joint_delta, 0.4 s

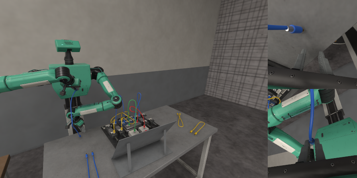R joints 96 31 -83 104 -33 86 -76, 408 -15 448, -68 38 -63, -48 -88 0, 13. L joints 60 9 -107 111 64 -100 43, 300 10 28, -7 33 -94, -92 -39 -7, 32. Torso joints 788. Base. Camera 1354 -139 706, -80 52 -29, 54 84 1

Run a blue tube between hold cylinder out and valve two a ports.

R500500500500500500500488 B500500500
